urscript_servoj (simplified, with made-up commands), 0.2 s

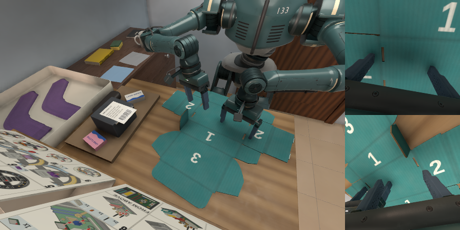R joints 75 42 -66 103 -93 92 -92, 469 -139 88, 6 25 -97, -49 -84 -25, 80. L joints 84 16 -90 86 -96 88 -130, 473 20 15, 1 0 -100, -34 -94 0, 109. Torso joints 360. Base. Camera 934 -7 526, -61 -32 -73, -41 91 -5
right: servoj([1.3041, 0.7356, -1.1492, 1.7975, -1.6254, 1.6031, -1.6129])
right: rq_move(70)
left: servoj([1.4648, 0.2818, -1.5649, 1.5014, -1.6741, 1.5344, -2.2687])
left: rq_move(1)
set_torso([0.360])
set_base([0.000, 0.000, 0.0000])

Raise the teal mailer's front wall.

right: servoj([1.2917, 0.7762, -1.1529, 1.9591, -1.6464, 1.6236, -1.2109])
left: servoj([1.4542, 0.3452, -1.5757, 1.5240, -1.6833, 1.5242, -2.3057])
left: rq_move(0)
